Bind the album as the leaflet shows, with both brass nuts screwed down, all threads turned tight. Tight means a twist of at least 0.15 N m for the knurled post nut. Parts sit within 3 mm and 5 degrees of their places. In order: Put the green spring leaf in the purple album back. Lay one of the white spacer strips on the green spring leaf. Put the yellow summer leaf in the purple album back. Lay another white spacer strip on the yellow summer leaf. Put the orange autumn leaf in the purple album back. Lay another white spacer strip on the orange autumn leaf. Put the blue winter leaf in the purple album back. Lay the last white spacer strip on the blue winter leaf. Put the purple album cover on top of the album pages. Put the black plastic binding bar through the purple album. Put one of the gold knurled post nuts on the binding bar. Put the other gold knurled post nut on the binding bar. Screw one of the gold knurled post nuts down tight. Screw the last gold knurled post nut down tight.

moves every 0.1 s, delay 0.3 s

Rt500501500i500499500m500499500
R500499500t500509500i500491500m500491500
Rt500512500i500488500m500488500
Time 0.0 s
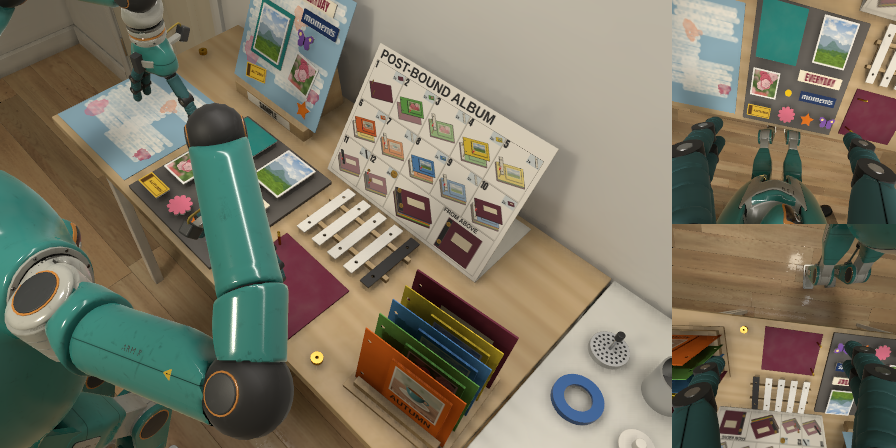C552 R466678374500600499420500560126t500425646i512574647m488574647e478644304 L424677454500600500581500441126t500575645i512426647m488426647e357632483

R500499500t500511499i500489499m500489499
R500499500t500508499i500490499m500490499
Rt500506500i500489500m500489500
Rt500506500i500488500m500488500
Rt500506500i500488500m500488500
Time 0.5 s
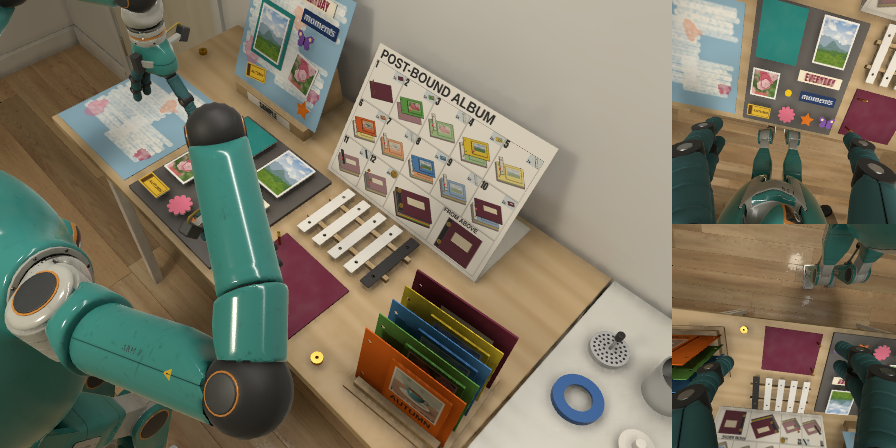C552 R466677374500600499420500560106t500438646i512560647m488560647e478644305 L424677454500600500581500441126t500575645i512426647m488426647e357632483

Rt500507500i500488500m500488500
Rt500508500i500488500m500488500 B500499500
Rt500509500i500488500m500488500 B500496499
Rt500509500i500488500m500488500 B499492498
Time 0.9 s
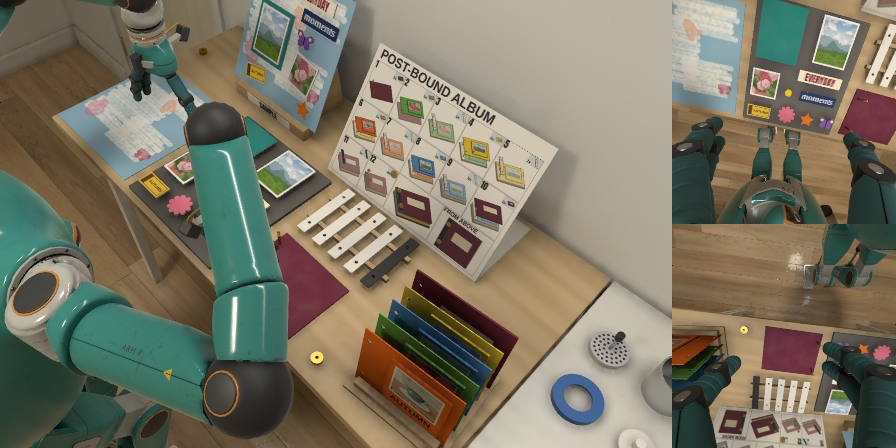C552 R466677374500600499420500560084t500445646i512546646m488546646e478644305 L424677454500600500581500441126t500575645i512426647m488426647e357632483

Rt500509500i500488500m500488500 B498487497
Rt500509500i500488500m500488500 B498482497
Rt500511500i500488500m500488500 B498478496
Rt500512500i500488500m500488500 B497475495
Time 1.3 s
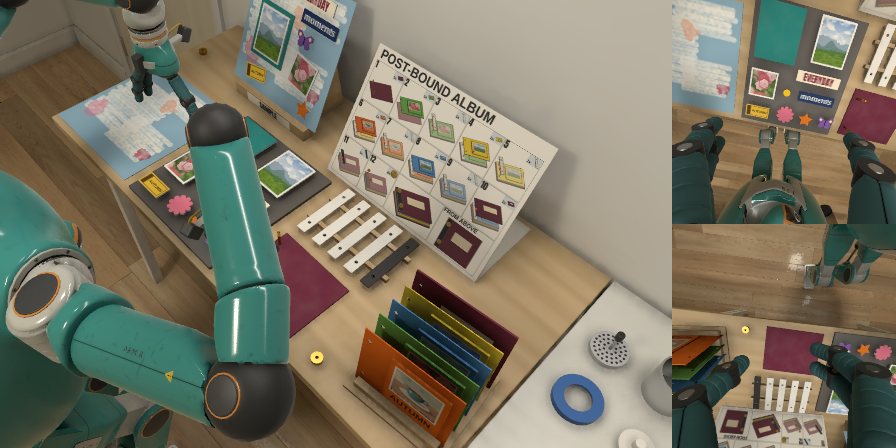C552 R467677372500600499420500560060t500456646i512532647m488532647e480644302 L426677453500600500581500441126t500575645i512426647m488426647e360632481

Rt500512500i500495500m500495500 B496472494
Rt500512500i500495500m500495500 B496469493
Rt500513500i500496500m500496500 B496467493
Rt500503499i500497499m500497499 B496466493
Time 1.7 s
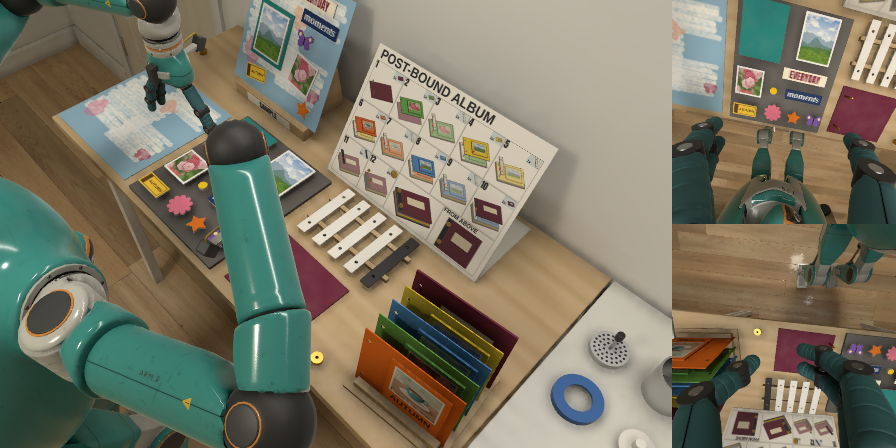C552 R475677363500600499421500561033t500469646i512518647m488518647e487644292 L435677445500600500580500440126t500575645i512426647m488426647e369632473

Rt500512495i500488496m500488496 B496464492
Rt500503500i500499500m500499500 B496463492
Rt500512496i500493497m500493497 B495463492
Rt500498502i500504502m500504502 B495463492
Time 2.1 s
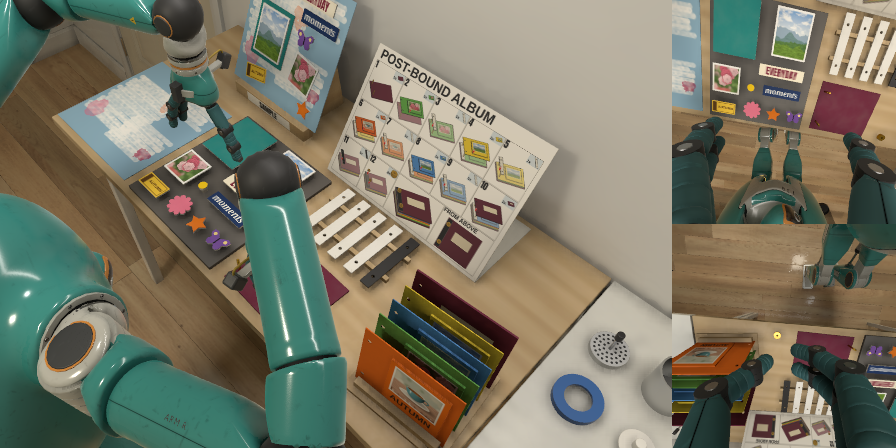C552 R486677350500600499422500563017t500480645i512514646m488514646e497644279 L447677433500600500579500438126t500575645i512426647m488426647e383632462

Rt500502500i500499500m500499500 B496464493
Rt500496503i500505502m500505502 B496465493
B496467493
B496470493
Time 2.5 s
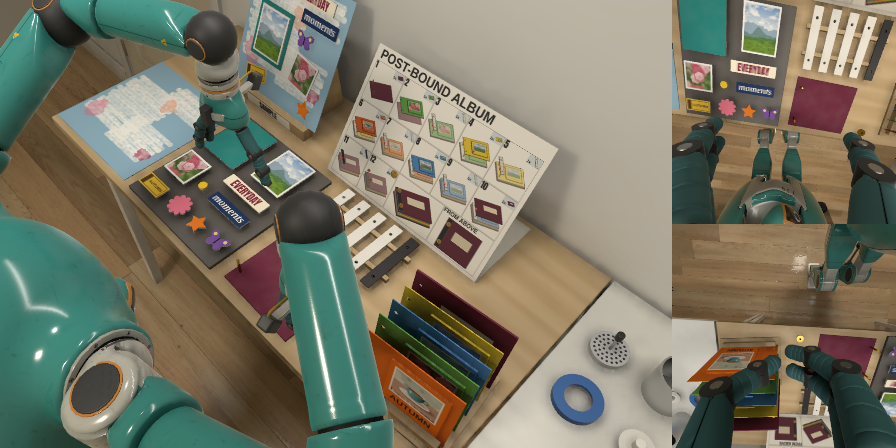C552 R497677335500600499424500565006t500487643i512510645m488510645e506644264 L461677419500600500577500436126t500575645i512426647m488426647e397632450

B497473494
B497476495
B498480496
B498484497
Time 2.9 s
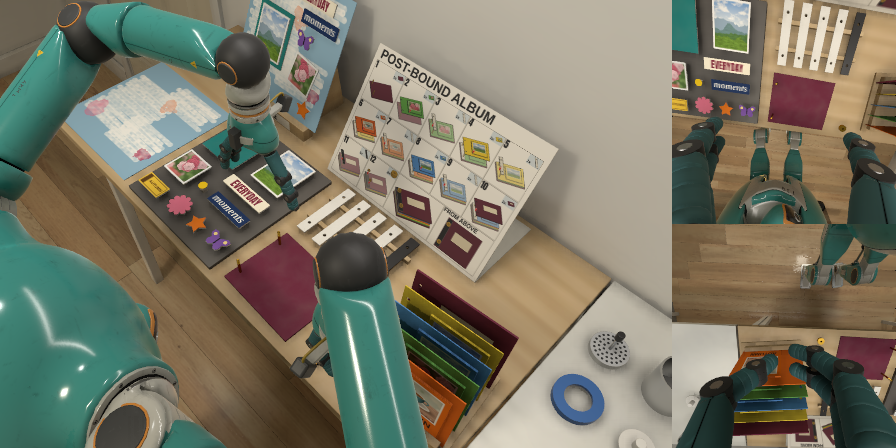C552 R507677323500600499425500566012t500485646i512513646m488513646e514644252 L472677407500600500576500435126t500575645i512426647m488426647e409632440

B499488498
B499492498
hold
hold
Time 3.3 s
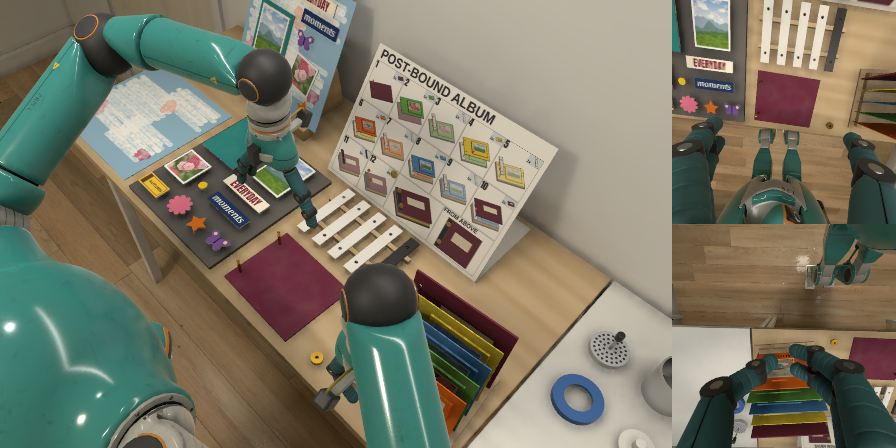C552 R513677315500600499426500567012t500485646i512514646m488514646e518644245 L479677400500600500575500434126t500575645i512426647m488426647e415632434

hold
hold
hold
hold
